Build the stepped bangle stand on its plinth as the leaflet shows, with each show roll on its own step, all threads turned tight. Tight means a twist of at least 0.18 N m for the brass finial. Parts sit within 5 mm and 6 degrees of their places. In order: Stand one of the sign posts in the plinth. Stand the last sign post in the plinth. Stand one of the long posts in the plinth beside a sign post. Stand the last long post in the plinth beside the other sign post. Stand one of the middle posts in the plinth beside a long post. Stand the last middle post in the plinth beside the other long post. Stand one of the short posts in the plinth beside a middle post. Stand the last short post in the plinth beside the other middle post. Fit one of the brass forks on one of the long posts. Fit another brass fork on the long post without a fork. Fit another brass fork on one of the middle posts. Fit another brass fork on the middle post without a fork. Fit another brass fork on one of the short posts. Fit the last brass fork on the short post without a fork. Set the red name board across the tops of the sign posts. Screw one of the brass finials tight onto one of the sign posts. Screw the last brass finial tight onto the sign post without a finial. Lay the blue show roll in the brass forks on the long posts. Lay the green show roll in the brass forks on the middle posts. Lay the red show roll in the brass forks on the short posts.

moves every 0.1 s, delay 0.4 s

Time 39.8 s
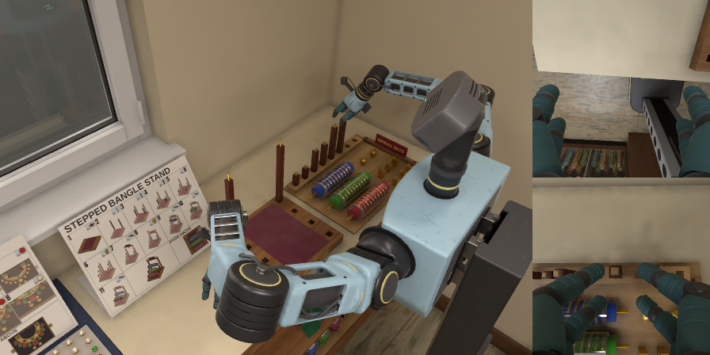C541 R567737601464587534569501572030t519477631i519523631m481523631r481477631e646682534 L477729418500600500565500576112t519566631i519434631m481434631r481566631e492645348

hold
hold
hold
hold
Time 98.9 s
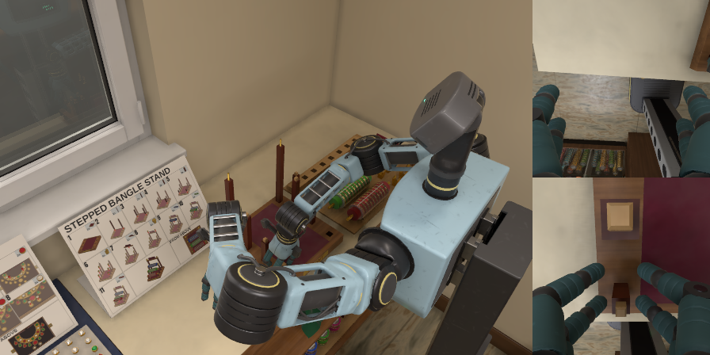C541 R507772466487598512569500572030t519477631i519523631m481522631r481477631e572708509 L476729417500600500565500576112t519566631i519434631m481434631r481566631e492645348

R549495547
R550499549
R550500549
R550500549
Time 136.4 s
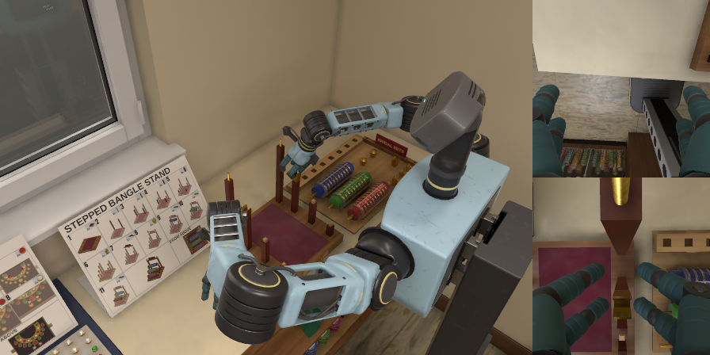C541 R519740531473593526570500572030t519477631i519523631m481521628r481478628e607692537 L476729417500600500565500576112t519566631i519434631m481434631r481566631e492646348

hold
R504489498
R507478497
R516472503
R526473513
R537482526
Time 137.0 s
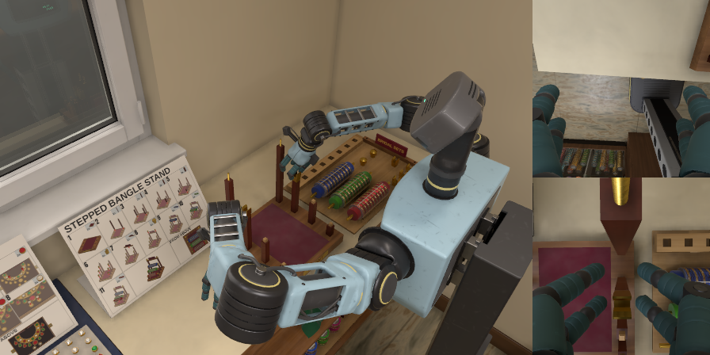C541 R519740531473593526570500572030t519477631i519523631m481522631r481477631e607692537 L476729417500600500565500576112t519566631i519434631m481434631r481566631e492646348

R545491537500500500500
R551502541501500501500
R554509542
R555516538502500502500
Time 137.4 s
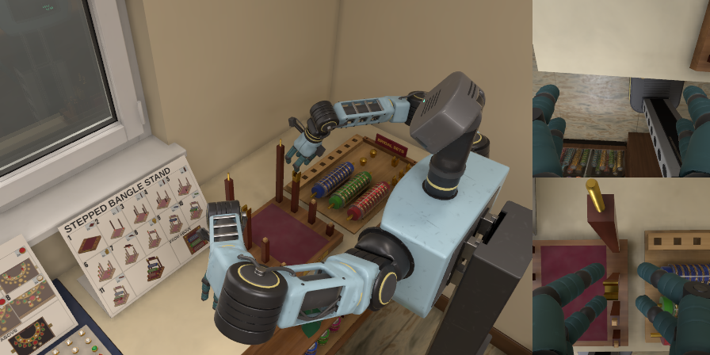C541 R524732533473593526569500572030t519477631i519523631m481522631r481477631e611689538 L476729417500600500565500576112t519566631i519434631m481434631r481566631e492646348

R555519536503500502500
R555522533503500503500
R556523532503500503500
R556524532503501503500
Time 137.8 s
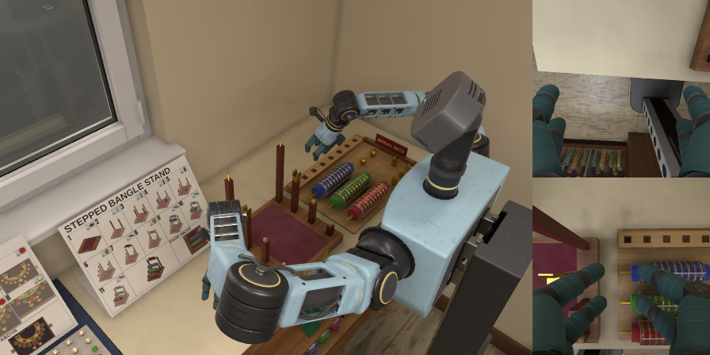C541 R541732547472592527569500572030t519477631i519523631m481522631r481477631e630687538 L476729418500600500565500576112t519566631i519434631m481434631r481566631e492646348

R556523532504501503500
R556523532504500503500
R556523532504500503500
R556523532503500503500e526485479
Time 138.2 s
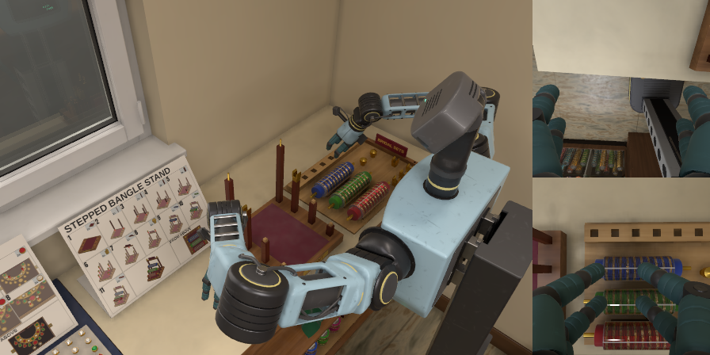C541 R559740558468590530569500572030t519477631i519523631m481522631r481477631e650683532 L476729418500600500565500576112t519566631i519434631m481434631r481566631e492646348

R556523532503500503500e521489481
R555523532503500504500
R555524532504500504500
R555524532504501503500
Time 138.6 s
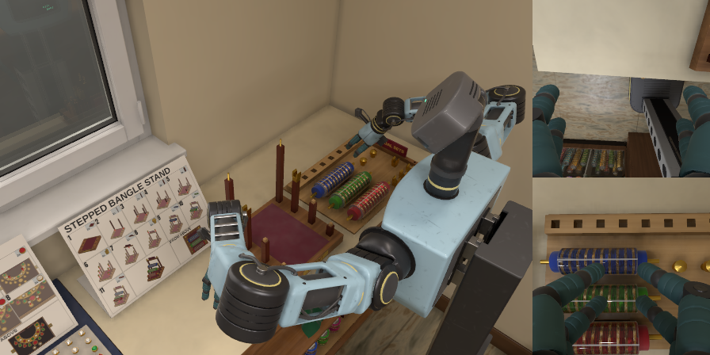C541 R578748569465588534569500572030t519477631i519523631m481522631r481477631e663677524 L477729418500600500565500576112t519566631i519434631m481434631r481566631e492646348

R554524532504501503500
R551525532
R546526531503500502500
R538525527
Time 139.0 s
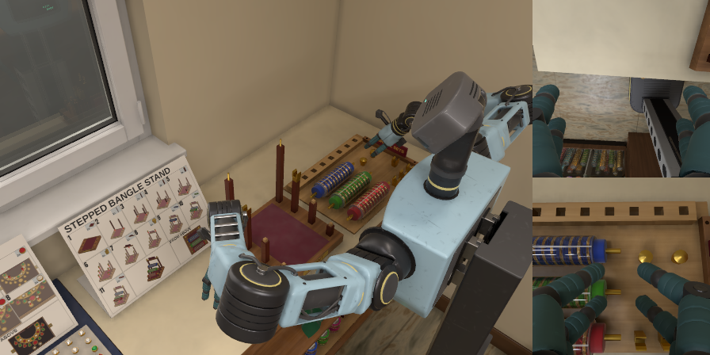C541 R596756580461585536569501572030t519477631i519523631m481522631r481477631e670673518 L477729418500600500565500576112t519566631i519434631m481434631r481566631e492646348

R530523523
R521519518
R515515513
R509509507
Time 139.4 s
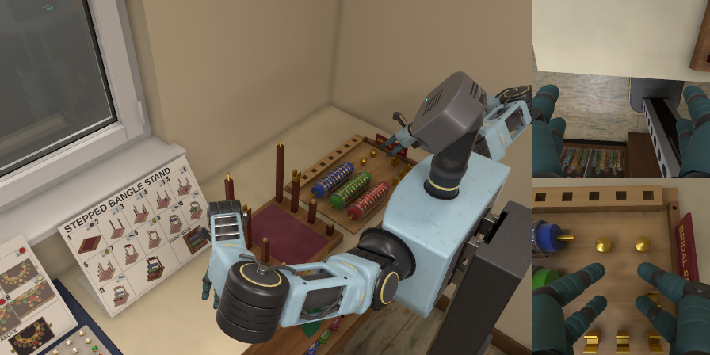C541 R613765590459583539569501572030t519477631i519523631m481522631r481477631e670673518 L477729418500600500565500576112t519566631i519434631m481434631r481566631e492646348

hold
hold
hold
hold
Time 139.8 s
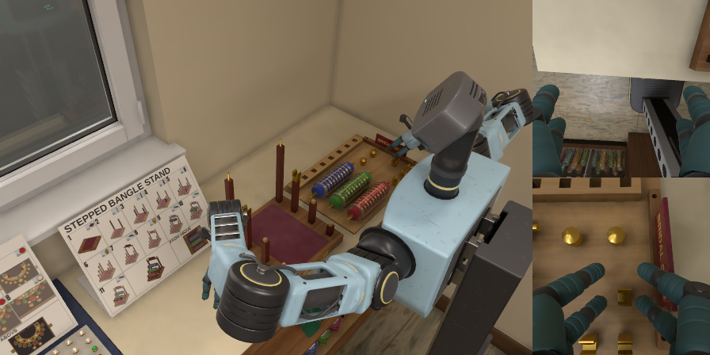C541 R620772597459582539569500572030t519477631i519523631m481522631r481477631e668678520 L477729418500600500565500576112t519566631i519434631m481434631r481566631e492646348

hold
hold
R499499498
hold
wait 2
